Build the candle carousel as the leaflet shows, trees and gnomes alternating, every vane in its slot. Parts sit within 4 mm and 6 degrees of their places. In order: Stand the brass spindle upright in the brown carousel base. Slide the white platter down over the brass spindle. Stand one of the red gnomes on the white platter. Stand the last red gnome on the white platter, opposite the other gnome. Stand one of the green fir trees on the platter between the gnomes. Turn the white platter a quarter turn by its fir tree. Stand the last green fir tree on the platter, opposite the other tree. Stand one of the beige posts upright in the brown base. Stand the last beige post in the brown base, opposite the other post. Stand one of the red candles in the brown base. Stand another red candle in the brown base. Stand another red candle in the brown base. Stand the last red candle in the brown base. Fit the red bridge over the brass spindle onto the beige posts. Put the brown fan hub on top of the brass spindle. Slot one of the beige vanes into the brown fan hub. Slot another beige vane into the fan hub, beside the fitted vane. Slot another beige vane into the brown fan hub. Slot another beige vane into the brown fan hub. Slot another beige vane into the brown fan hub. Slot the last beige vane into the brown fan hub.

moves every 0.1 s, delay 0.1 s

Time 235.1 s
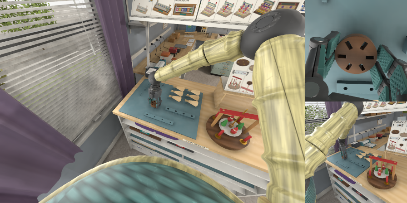C546 R504651392500600501579501439062e576521329

R500480500
R504475498e508486491
R510476495e513486489
R523478490e523483485
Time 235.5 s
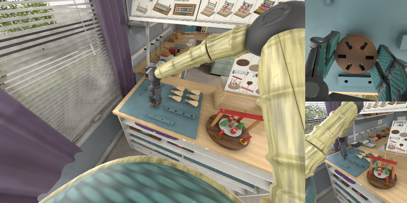C546 R505644392500600502579501439062e578516327

R535478484e531480480
R541478481500499500500e537480477
R543477480500498500500e538481474
R544477480499498499500e538481472
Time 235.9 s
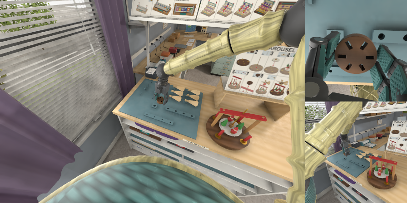C546 R518634386499600502579502439062e590508318

R544477480499498499500e537483470
R543477480e537485469
R543477480499499500500e537487467
R544476480499498500500e536487466
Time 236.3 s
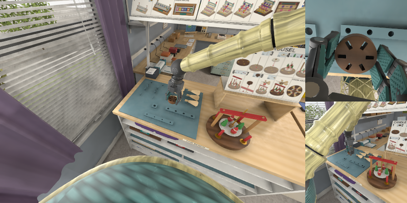C546 R536624377500600502581501441062e606500305

R544477480e535489464
R544477480499499499500e534491463
R543477480499498499500e533493462
R543477481e532494460
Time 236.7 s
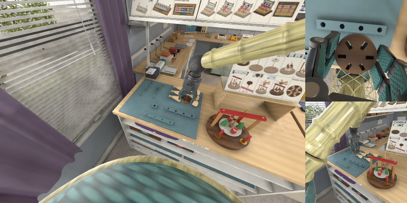C546 R555614368500600502582501443062e622495289

R544477481500498500500e531496459
R544477480e530497458
R544477480499499499500e528499459
R544477481499498499500e527502458
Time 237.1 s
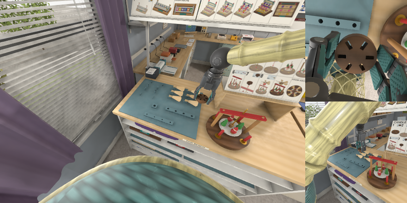C546 R574605360499600502584502445062e636493270

R544478480e525503458
R544480480499499499500e524505458
R545481480500498499500e523507458
R546484480e522509458
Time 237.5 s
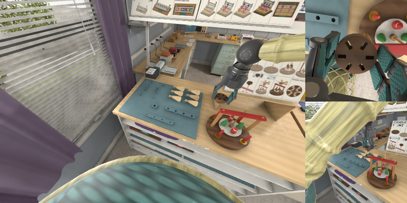C546 R593595351500600502585501447062e648495252

R546486479499499500500e520511460
R543493481499499500500e518513465
R538499484499499499500e516514472
R529504488
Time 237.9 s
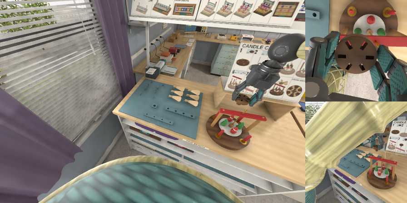C546 R613590342499600502586502449062e657500234

R519507492
R509505496
hold
hold
